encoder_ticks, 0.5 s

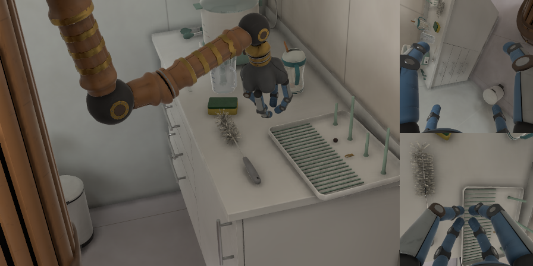R joints 69 4 3 100 6 -89 57, 288 -762 1001, 18 -21 -96, -62 -78 6, 20, tips 0 -20 179, 20 0 179, 0 20 179, -20 0 179. L joints 11 7 -8 98 50 -102 -13, 587 62 1092, 1 -74 -67, -92 26 -29, 195, tips 0 110 179, 110 0 179, 0 -110 179, -110 0 179. Torso joints 676. Camera -1103 -291 1878, 82 -15 -54, -23 -97 -7
2831,2098,2080,3186,2114,1031,2698,20,0,-20,179,20,0,179,0,20,179,-20,0,179,2170,2126,1960,3166,2622,892,1895,195,0,110,179,110,0,179,0,-110,179,-110,0,179,676

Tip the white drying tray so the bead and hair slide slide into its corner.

2815,2122,2071,3102,2008,1055,2737,20,0,-20,179,20,0,179,0,20,179,-20,0,179,2171,2126,1960,3166,2622,892,1895,195,0,110,179,110,0,179,0,-110,179,-110,0,179,676
